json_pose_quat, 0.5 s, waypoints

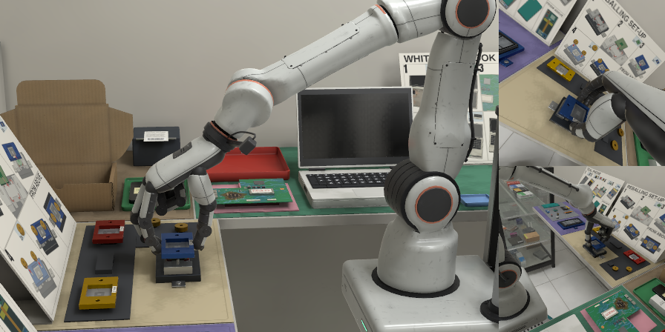R 528 53 58, 0 0 -100, 100 1 0, 53, tips 22 28 177, 34 102 178, 8 102 178, -14 60 80, -31 60 73. Base. Camera 550 1448 648, -10 -95 -31, -99 11 1
{"arm": {"position": [0.528, 0.053, 0.058], "rotation": [0.000, 0.705, 0.709, 0.000], "gripper": 0.053, "thumb": [0.022, 0.028, 0.177], "index": [0.034, 0.102, 0.178], "middle": [0.008, 0.102, 0.178], "ring": [-0.014, 0.060, 0.080], "little": [-0.031, 0.060, 0.073]}, "base": [0.000, 0.000, 0.000]}

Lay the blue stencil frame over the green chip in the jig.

{"arm": {"position": [0.528, 0.053, 0.048], "gripper": 0.038, "thumb": [0.022, 0.047, 0.172], "index": [0.033, 0.093, 0.176], "middle": [0.009, 0.093, 0.174], "ring": [-0.014, 0.062, 0.079], "little": [-0.030, 0.059, 0.073]}, "base": [0.001, 0.000, 0.001]}
